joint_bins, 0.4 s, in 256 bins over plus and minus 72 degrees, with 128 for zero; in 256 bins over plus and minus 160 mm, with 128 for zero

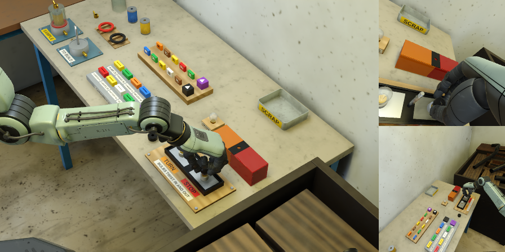R joints 42 12 90 9 -66 -16, 544 -350 63, 0 -1 -100, 89 -45 0, 13, tips 24 39 148, 31 73 150, 7 71 149, -14 49 72. Torso joints 732. Base. Camera -85 -1099 1182, 44 56 -70, 79 -61 0

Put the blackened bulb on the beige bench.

137 139 113 159 112 70 1 128 128 128 128 128 128 128 128 128 128 129 126 128 128 128 128
